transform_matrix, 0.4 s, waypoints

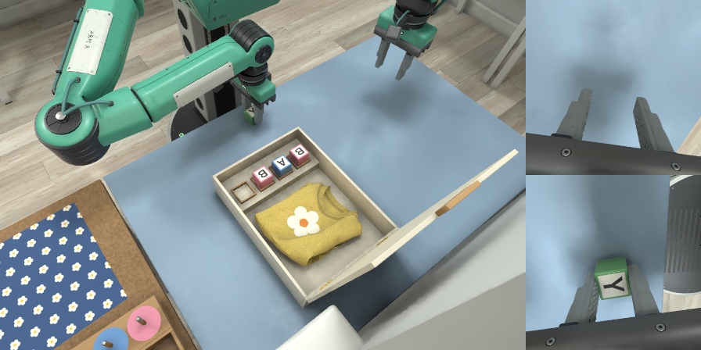R 365 -139 786, 0 0 -100, -99 -12 0, 31. L 512 142 902, 0 0 -100, -98 -18 0, 46. Camera 882 -466 1474, -43 30 -85, 56 83 1
right matrix: 0.120 -0.993 -0.005 0.365 -0.993 -0.120 0.000 -0.139 0.000 0.005 -1.000 0.786; gripper: 0.031
left matrix: 0.179 -0.984 0.004 0.512 -0.984 -0.179 -0.003 0.142 0.004 -0.003 -1.000 0.902; gripper: 0.046

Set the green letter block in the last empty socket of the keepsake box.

right matrix: 0.065 -0.998 -0.006 0.368 -0.998 -0.065 0.000 -0.140 -0.001 0.006 -1.000 0.809; gripper: 0.026
